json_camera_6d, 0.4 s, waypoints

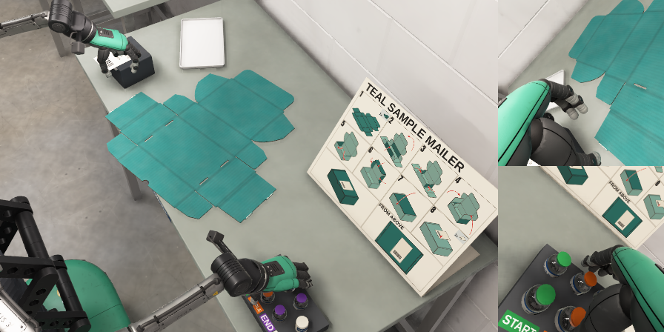R 61 263 1157, 6 62 78, 85 -44 29, 96, tips 15 -12 123, 21 106 124, 4 106 126, -12 107 122, -28 103 103. L -347 -261 1441, 1 60 80, -94 28 -20, 52, tips 15 -13 125, 24 -80 125, 6 -80 125, -10 -40 66, -22 -39 59. Base. Camera 1947, -1 -61 -79
{"right": {"position": [0.061, 0.263, 1.157], "rotation": [-0.523, -0.645, 0.557, 0.850, -0.443, 0.286], "gripper": 0.096, "thumb": [0.015, -0.012, 0.123], "index": [0.021, 0.106, 0.124], "middle": [0.004, 0.106, 0.126], "ring": [-0.012, 0.107, 0.122], "little": [-0.028, 0.103, 0.103]}, "left": {"position": [-0.347, -0.261, 1.441], "rotation": [0.346, 0.747, -0.567, -0.938, 0.279, -0.204], "gripper": 0.052, "thumb": [0.015, -0.013, 0.125], "index": [0.024, -0.080, 0.125], "middle": [0.006, -0.080, 0.125], "ring": [-0.010, -0.040, 0.066], "little": [-0.022, -0.039, 0.059]}, "base": [0.000, 0.000, 0.000]}

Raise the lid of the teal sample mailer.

{"right": {"position": [0.060, 0.252, 1.143], "rotation": [-0.524, -0.645, 0.557, 0.850, -0.443, 0.286], "gripper": 0.096, "thumb": [0.015, -0.013, 0.123], "index": [0.021, 0.106, 0.124], "middle": [0.004, 0.106, 0.126], "ring": [-0.012, 0.107, 0.122], "little": [-0.029, 0.104, 0.103]}, "left": {"position": [-0.347, -0.261, 1.441], "rotation": [0.346, 0.747, -0.567, -0.938, 0.279, -0.204], "gripper": 0.052, "thumb": [0.015, -0.013, 0.125], "index": [0.024, -0.080, 0.125], "middle": [0.006, -0.080, 0.125], "ring": [-0.010, -0.040, 0.066], "little": [-0.021, -0.039, 0.059]}, "base": [0.000, 0.000, 0.000]}
